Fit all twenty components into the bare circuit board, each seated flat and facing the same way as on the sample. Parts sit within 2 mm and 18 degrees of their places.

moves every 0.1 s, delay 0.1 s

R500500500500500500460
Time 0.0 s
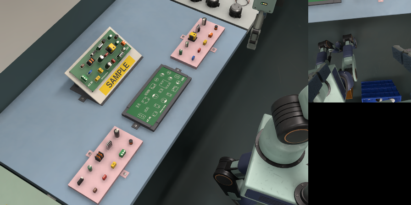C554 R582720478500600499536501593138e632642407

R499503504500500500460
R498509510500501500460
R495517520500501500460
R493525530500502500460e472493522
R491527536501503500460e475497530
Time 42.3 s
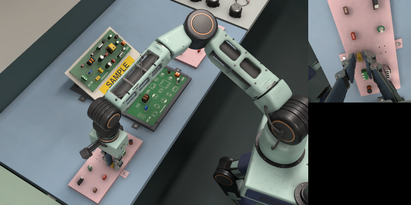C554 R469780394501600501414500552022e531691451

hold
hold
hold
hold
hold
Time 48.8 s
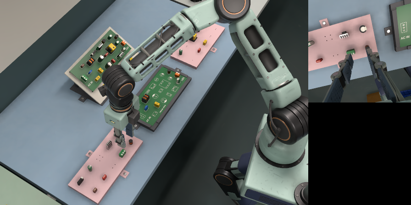C554 R477769407502600501551498586035e545671450

R497518495
R500519499
R500516500
R500513501
R500509501
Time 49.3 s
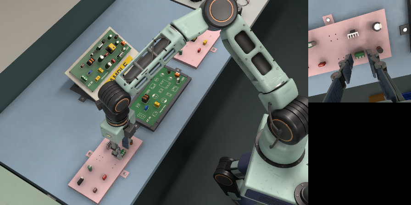C554 R475778404501600501551499586035e541675450

R500504500
hold
hold
R500500500500500500479
hold
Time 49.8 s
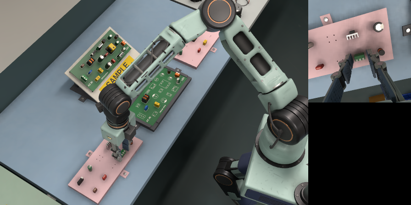C554 R475780404501600500551499586035e541676451

hold
hold
hold
hold
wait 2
R500495500
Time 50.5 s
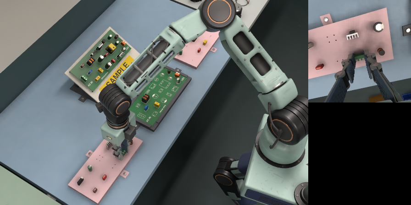C554 R475780404501600500551499586023e541676451

R500489501
R501483501500502500500
R501478503500504500500
R503476509500510500500
R506475516500519500500
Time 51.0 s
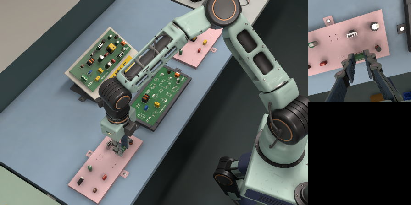C554 R476771406501600501556499583023e546671450

R510480525500530499500
R513486532500538499500
R515493537500544499500
R516498540500548500500
R516500540500548500500
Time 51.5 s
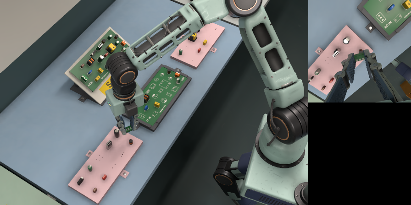C554 R482763422501600500595499530023e559660450

R516501540501547499500
R514503535501541499500
R511507529501535500500
R507510520501523500500
R504513511500512500500
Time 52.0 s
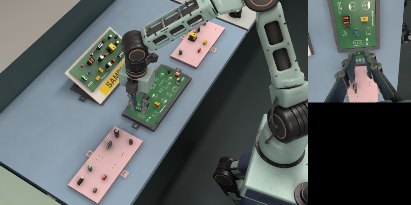C554 R490766440502600500589498454023e566656448

R501514504500505500500
R500514500
R500512499
R500510500
R500506500
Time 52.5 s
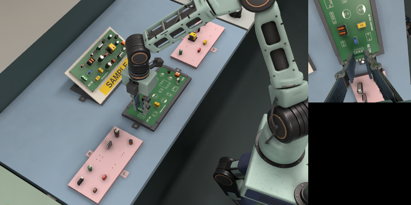C554 R490773442502600500585498448023e564658450

R500503500
hold
hold
hold
R500505500
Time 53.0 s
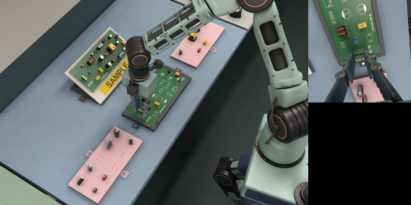C554 R490774442502600500585498448023e564658450

R500510500
R500510500
R500508500
R500507500
R500506500e500506507
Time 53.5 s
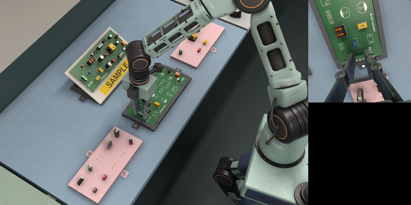C554 R490779442502600500585498448023e562660451

hold
R500501501
hold
hold
R500501500500500500510
R500501500500500500505
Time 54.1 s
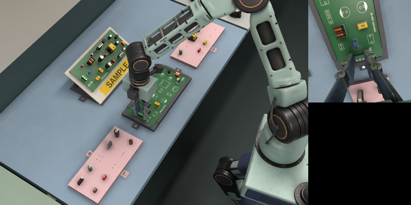C554 R490779442502600500586499448023e562661453

hold
hold
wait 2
R500495500
R500489500
R499483500
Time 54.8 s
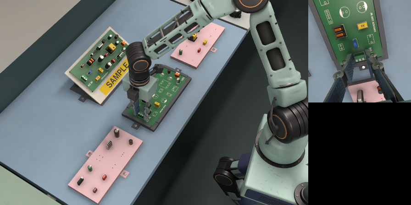C554 R490778442502600500586498448028e563660452

R498479500500497500500
R494477500500491500500
R489479498500484500500
R483484497500474499500
R479491496500467499500
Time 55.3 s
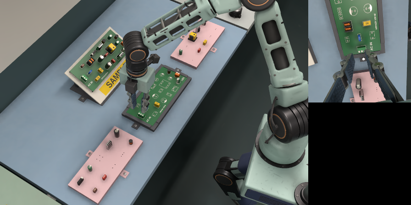C554 R487767442501600500594499465028e564660453

R475496496500463500500
R474499496500461500500
R473500496500460500500
R475501496500463501500
R482500497500472501500
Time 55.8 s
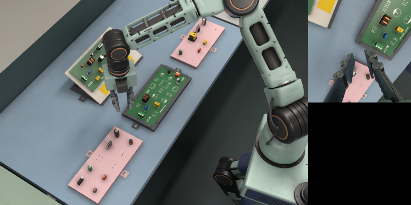C554 R473765440502600500594498535028e553672458

R487500498500480500500
R493500499500489500500
hold
R500500500
hold
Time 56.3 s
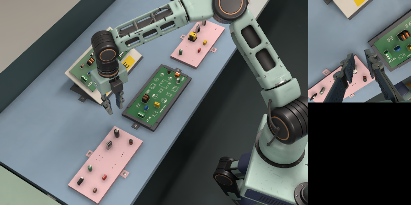C554 R468765439502600500581498559028e550675458

hold
hold
B500500501
B500500509
B500500523
B500500539
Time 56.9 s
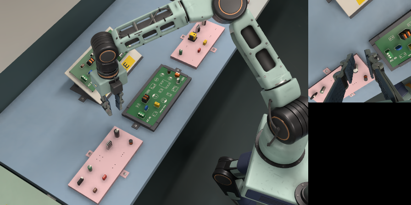C554 R467765435502600500579499561028e548675457

B500500552
B500500562
B500500567
B500500568
B500500563
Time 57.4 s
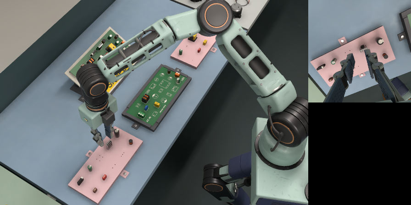C554 R462765402502600501563498577028e536675442

B500500556
B500500543
B500500528
B500500512
hold
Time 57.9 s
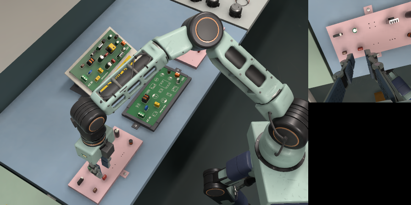C554 R462765382501600501552498586028e530675432

hold
R500505501 B500500501
R500511503
R500516504
R500518504
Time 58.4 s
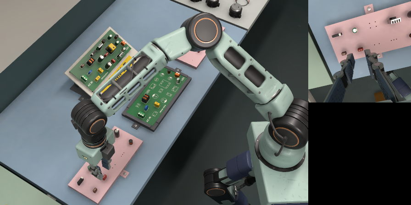C554 R462769383502600501552499586028e529677433

R500519502
R501519500
R500517500
R500513500
R500508500
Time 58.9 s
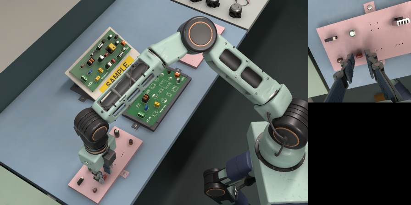C554 R462779383502600501552498586028e527680434

R500503500
R500501500
hold
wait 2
R500500500500500500481
hold
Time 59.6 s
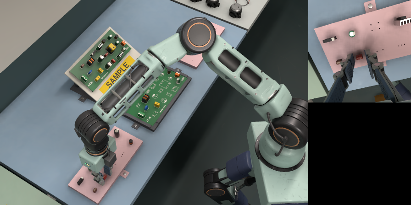C554 R462780383501600501552499586027e527681434

hold
hold
hold
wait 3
R500495500
R500489500
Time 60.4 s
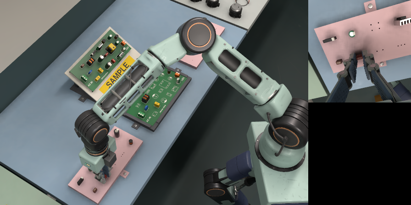C554 R462780383501600501552499586015e527680434

R501482501
R503478504500498500500
R507476512500494500500
R513476520500489500500
R521480533500482500500
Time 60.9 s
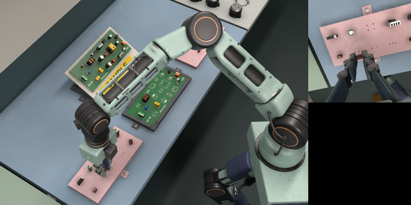C554 R465769387501600501546499589015e534674438

R527486542500477499500
R530493548500474499500
R532498550501473499500
R533501552501472499500
R533501552501472498500e541508534
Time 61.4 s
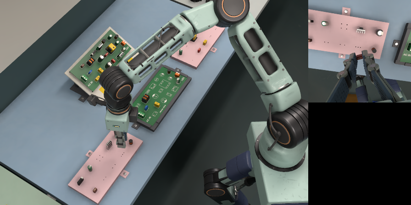C554 R480763411500600501501499600015e555671456

R533501552500472498500
R532500551500472499500
R533500551501472499500
R532501551501472499500
R532501552501471499500e545518520
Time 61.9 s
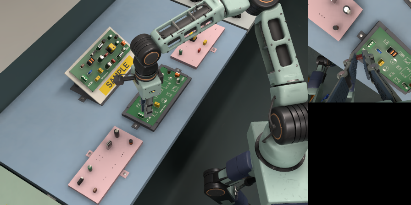C554 R498763439500600501450500587015e581677471

R532501551500472499500e544521517
R529504545500475499500e538518512
R524507537501479499500e529515508
R515510524501487500500
R507513513501493500500
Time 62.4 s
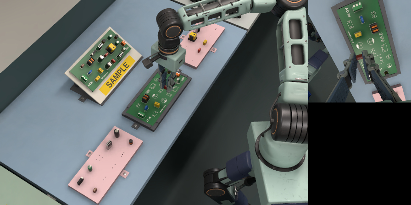C554 R514765463500600500417500555015e600687478

R502515505
R500515501
R500513500500500500500
R500509500
R500506500
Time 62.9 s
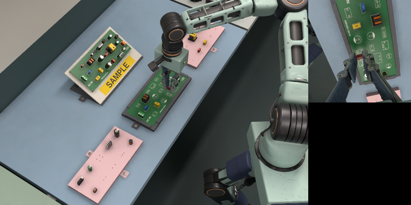C554 R515773465501600500415500552015e600690479

hold
R500501499
hold
R500500500
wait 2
R500504500
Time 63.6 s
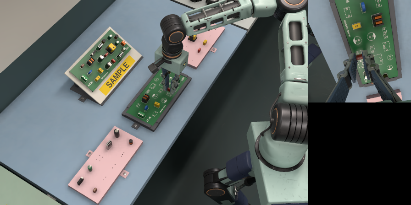C554 R515774465501600500415500552015e600690479

R499509500
R499510500
R500508500
R500507500
R500506501e499498499
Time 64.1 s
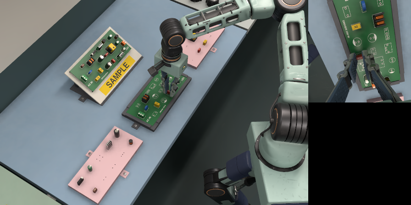C554 R515779465501600500415500552015e599692480

Re499495498
hold
hold
hold
R500501500500500500510
R500501500500500500505
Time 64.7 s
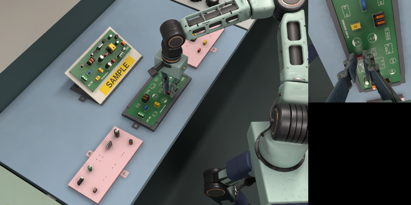C554 R515779465500600500415500552015e599691479

hold
hold
hold
hold
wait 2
R500495500
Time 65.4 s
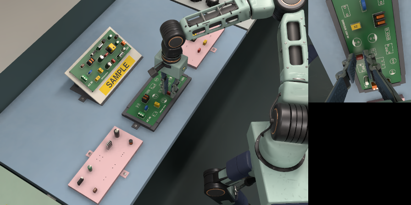C554 R515779465501600500415500552020e599691479

R499489499
R498483498500502500500
R495479494500506500500
R486477486500514500500
R477479477500523500510e474484492
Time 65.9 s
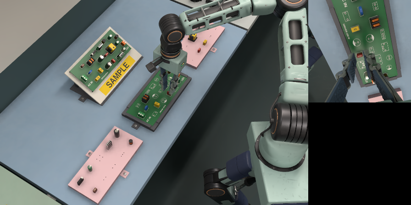C554 R512770462500600500421500561020e596685477

R467486469500532500500
R461492462499539500500
R457497458499543500500
R455499457500545500500
R455500457500545501500e448490474
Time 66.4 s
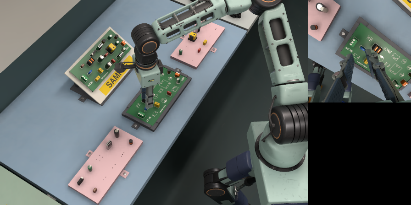C554 R490766442502600500483500598030e571675467

R455500457500545501500e451494473
R461503462500541501500e457498474
R467508468500534501500
R479512480500522501500
R489515489500512501500
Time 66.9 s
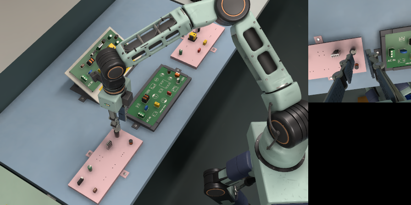C554 R471769423502600501548498588030e548675454

R496516497
R499516500
R500514500500500501500
R501512500
R501507501
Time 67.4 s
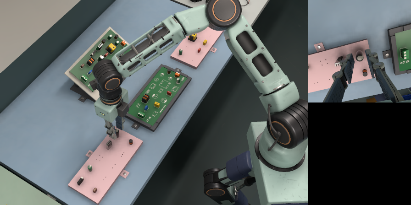C554 R470777422501600501552498586030e545678454

R500503501
hold
hold
R500500500500500500479
hold
hold
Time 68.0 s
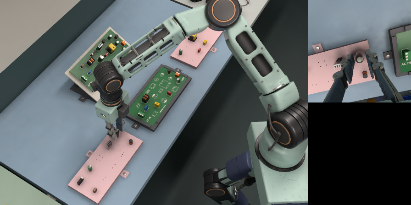C554 R470777422501600501552498586019e545678454

hold
hold
hold
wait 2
R500495500
R500490500
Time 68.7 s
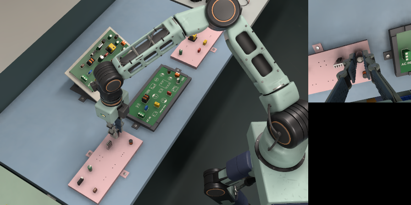C554 R470777422501600501552499586017e545678454

R501483501500499500500
R503478503499496500500
R508475510499489500500
R514475519500481500500
R521480527500471499500
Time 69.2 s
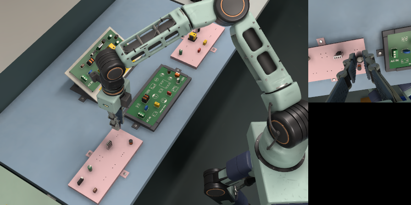C554 R473765427500600500536499593017e553673456

R527487535500462499500
R532493541500455499500
R535498544500452499500
R535501544501452499500e541518527
R533501543500453500500
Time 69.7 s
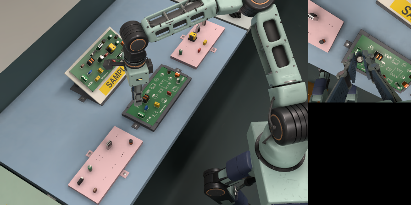C554 R491761449500600500456500590017e575678470

R529504539500457500500
R525507532500464499500
R517511521501476499500
R508513511501488500500
R503514504501495500500
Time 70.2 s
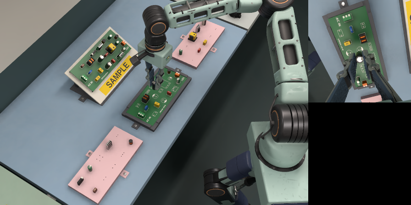C554 R502765463500600499415500553017e588686477

R501514501
R500513500
R499511500
R499506500
hold
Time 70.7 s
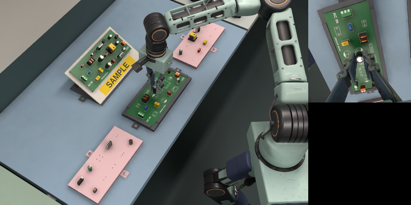C554 R502772464500600500415500552017e587689478

hold
R500505500
R500510500e499507503
R500510500e499509504
R501508500e499505502
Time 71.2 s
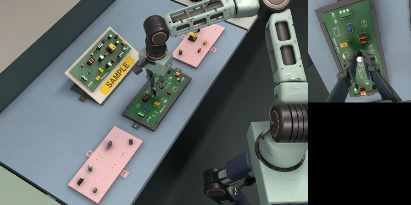C554 R502775464500600500415500552017e587691479

R501507500
R500506499
R499503500499500500500
hold
hold
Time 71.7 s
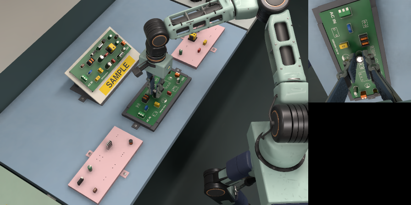C554 R502777464500600499415501552017e587692479

hold
R500501500500500500510
R500501500500500500505
hold
hold
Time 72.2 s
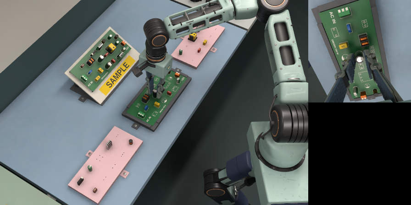C554 R502777464500600499415501552022e587692479

hold
hold
R500495500
R500490499
R497484495
R493480490500500500496
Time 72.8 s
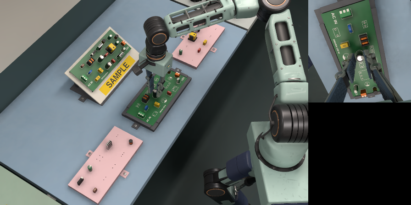C554 R502773463500600499415500552022e587690479

R486480480
R479483470
R473490460e464495490
R468496454e457498488
R466499452e454499485
